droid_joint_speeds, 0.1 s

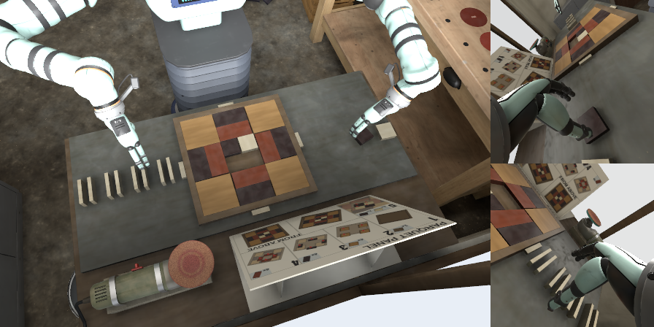R joints 52 82 -41 123 84 -76 69, 489 -275 127, 0 0 -100, 98 18 0, 81, tips 13 -10 103, 20 90 104, 6 89 106. L joints 60 67 -48 67 139 -85 -41, 563 352 74, -1 0 -100, -33 94 0, 65, tips 12 -1 105, 20 -78 105, 5 -78 106. Torso joints 236. Base. Camera 913 -139 861, -39 15 -91, 29 96 3

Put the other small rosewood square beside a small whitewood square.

[0.00, 0.00, 0.00, 0.00, 0.00, 0.00, 0.00, 0.00, 0.000, 0.000, 0.000, 0.000, 0.000, 0.000, 0.000, 0.000, 0.000, 0.05, -0.12, 0.02, -0.33, 0.14, -0.31, -0.28, 0.20, 0.000, 0.000, 0.000, 0.000, 0.000, 0.000, 0.000, 0.000, 0.000, 0.000, 0.000, 0.000, 0.00]
